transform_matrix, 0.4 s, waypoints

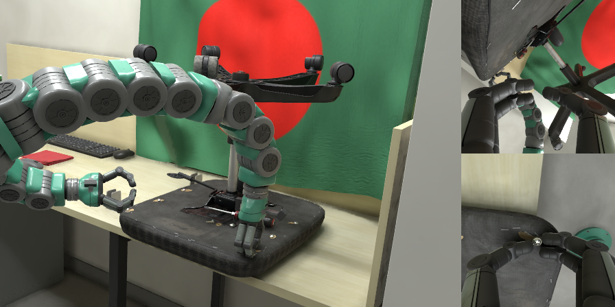R 651 -581 65, 0 0 -100, -100 2 0, 9, tips 0 -15 128, 12 13 129, -12 9 129. L 681 -235 152, 58 -82 1, 58 42 70, 11, tips 0 15 130, 12 -13 131, -12 -14 131. Camera -406 -931 591, 90 36 -25, 39 -92 7
right matrix: -0.018 -1.000 0.002 0.651 -1.000 0.018 0.004 -0.581 -0.004 -0.002 -1.000 0.065; gripper: 0.009; thumb: 0.000 -0.015 0.128; index: 0.012 0.013 0.129; middle: -0.012 0.009 0.129
left matrix: 0.573 0.582 0.578 0.681 0.400 0.417 -0.816 -0.235 -0.716 0.698 0.006 0.152; gripper: 0.011; thumb: 0.000 0.015 0.130; index: 0.012 -0.013 0.131; middle: -0.012 -0.014 0.131

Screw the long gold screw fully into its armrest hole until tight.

right matrix: 0.690 -0.723 -0.001 0.648 -0.723 -0.690 0.004 -0.582 -0.003 -0.002 -1.000 0.065; gripper: 0.012; thumb: 0.000 -0.015 0.129; index: 0.012 0.014 0.130; middle: -0.012 0.014 0.130
left matrix: 0.571 0.583 0.578 0.681 0.398 0.419 -0.816 -0.235 -0.718 0.696 0.007 0.152; gripper: 0.010; index: 0.012 -0.014 0.131
